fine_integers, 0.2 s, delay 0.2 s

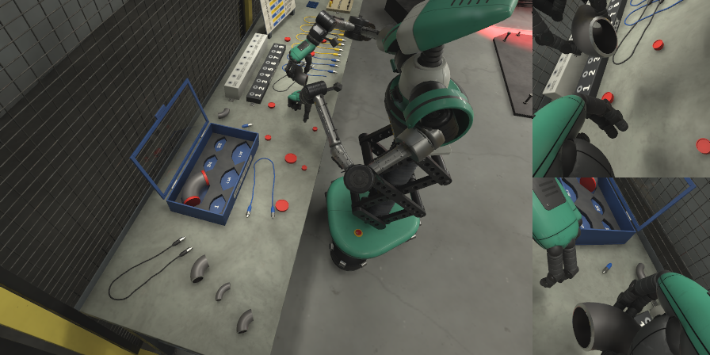R 462 -167 194, 0 1 -100, 90 44 0, 40, tips 15 20 124, 24 74 125, 6 75 125, -10 42 56, -22 42 51. L 449 -18 121, 1 1 -100, -38 93 0, 58, tips 15 -10 125, 24 -83 125, 6 -83 125, -10 -40 66, -21 -39 60. Base. Camera 553 980 1020, 2 -60 -80, -100 -4 0
46189,-16651,19439,-16621,-26605,-111,3986,1519,1972,12431,2374,7441,12540,553,7475,12547,-1000,4246,5581,-2196,4211,5057,44924,-1785,12065,-6001,30777,67,5806,1525,-1025,12455,2364,-8325,12518,624,-8337,12512,-972,-3979,6572,-2140,-3927,6001,0,0,0

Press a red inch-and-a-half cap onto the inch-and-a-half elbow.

46133,-16767,19563,-16622,-26605,-132,2497,1719,5772,11031,2206,5313,12007,553,5475,11747,-1006,4306,5575,-2159,4212,5045,44867,-1893,12093,-5998,30767,84,5856,1538,-991,12456,2361,-8344,12519,619,-8386,12515,-977,-4031,6555,-2122,-3928,6016,2685,9517,-1
